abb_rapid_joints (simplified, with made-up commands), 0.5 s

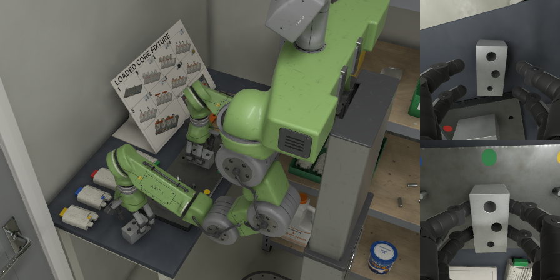R joints -14 -40 70 79 125 141 49, 381 -122 62, 0 0 -100, -1 100 0, 34, tips 18 -24 146, 18 25 146, -18 25 146, -18 -25 146. L joints 0 -25 59 78 59 -146 -136, 432 201 60, 0 0 -100, 97 -25 0, 60, tips 18 38 146, 18 -38 146, -18 -39 147, -18 38 146. Torso joints 783. Base. Camera -235 961 1355, 34 -63 -70, -89 -46 -2
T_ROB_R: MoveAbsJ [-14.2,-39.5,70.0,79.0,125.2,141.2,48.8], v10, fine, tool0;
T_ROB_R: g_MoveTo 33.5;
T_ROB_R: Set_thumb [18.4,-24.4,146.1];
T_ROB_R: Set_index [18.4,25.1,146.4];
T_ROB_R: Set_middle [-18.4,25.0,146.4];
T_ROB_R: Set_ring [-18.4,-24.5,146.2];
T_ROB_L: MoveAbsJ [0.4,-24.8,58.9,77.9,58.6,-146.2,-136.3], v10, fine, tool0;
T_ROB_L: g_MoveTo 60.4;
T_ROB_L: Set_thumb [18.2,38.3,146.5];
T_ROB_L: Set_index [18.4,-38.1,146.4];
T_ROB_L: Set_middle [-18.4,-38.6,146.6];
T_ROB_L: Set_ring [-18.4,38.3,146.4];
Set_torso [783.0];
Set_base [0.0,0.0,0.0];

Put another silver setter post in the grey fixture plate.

T_ROB_R: MoveAbsJ [-14.2,-38.6,67.4,79.5,126.8,139.0,50.4], v30, fine, tool0;
T_ROB_R: g_MoveTo 19.1;
T_ROB_R: Set_thumb [18.4,-0.2,136.4];
T_ROB_R: Set_index [18.4,-9.9,130.5];
T_ROB_R: Set_middle [-18.4,-9.9,130.6];
T_ROB_R: Set_ring [-18.4,9.8,130.5];
T_ROB_L: g_MoveTo 61.2;
T_ROB_L: Set_thumb [18.2,38.8,146.4];
T_ROB_L: Set_index [18.4,-38.2,146.5];
T_ROB_L: Set_middle [-18.4,-38.9,146.6];
T_ROB_L: Set_ring [-18.4,38.6,146.4];
Set_base [0.1,0.2,0.0];
